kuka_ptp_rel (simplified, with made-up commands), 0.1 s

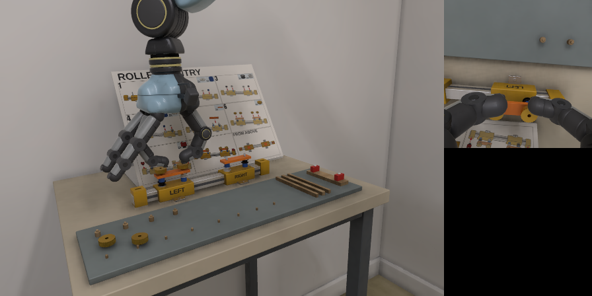R joints 40 63 32 70 -35 56 -44, 827 -327 84, 0 0 -100, 75 66 0, 23, tips 0 -25 158, 30 124 158, 0 22 160, -30 123 158. Torso joints 619. Camera 618 261 272, 18 -95 -26, -98 -17 -5

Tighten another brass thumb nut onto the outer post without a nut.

PTP_REL {A1 -0.20, A2 -0.08, A3 1.00, A4 1.35, A5 -1.50, A6 -0.53, A7 -5.09}
GRIP(23.0)
